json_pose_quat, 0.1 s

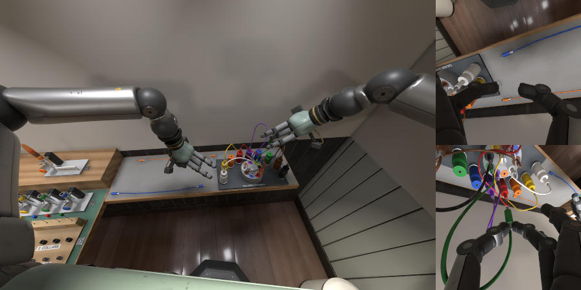R 576 -178 1120, 24 56 -79, -74 63 22, 0, tips 0 -6 144, 23 55 150, 0 11 147, -23 49 150. L 475 150 1011, 4 -17 -98, 25 96 -15, 25, tips 0 22 129, 23 -101 131, 0 -20 130, -23 -103 129. Base. Camera 136 6 1513, 69 6 -72, 8 -100 0
{"right": {"position": [0.576, -0.178, 1.120], "rotation": [0.233, -0.366, 0.872, 0.226], "gripper": 0.000, "thumb": [0.000, -0.006, 0.144], "index": [0.023, 0.055, 0.150], "middle": [0.000, 0.011, 0.147], "ring": [-0.023, 0.049, 0.150]}, "left": {"position": [0.475, 0.150, 1.011], "rotation": [0.033, 0.124, 0.988, -0.081], "gripper": 0.025, "thumb": [0.000, 0.022, 0.129], "index": [0.023, -0.101, 0.131], "middle": [0.000, -0.020, 0.130], "ring": [-0.023, -0.103, 0.129]}, "base": [0.000, 0.000, 0.000]}

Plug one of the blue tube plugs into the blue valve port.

{"right": {"position": [0.602, -0.196, 1.120], "rotation": [0.237, -0.479, 0.822, 0.197], "thumb": [0.000, 0.012, 0.133], "middle": [0.000, -0.024, 0.127], "ring": [-0.023, 0.050, 0.150]}, "left": {"position": [0.469, 0.136, 0.986], "rotation": [0.025, 0.322, 0.946, -0.035], "gripper": 0.024, "thumb": [0.000, 0.023, 0.129], "index": [0.023, -0.103, 0.128], "ring": [-0.023, -0.102, 0.130]}, "base": [0.000, 0.000, -0.001]}
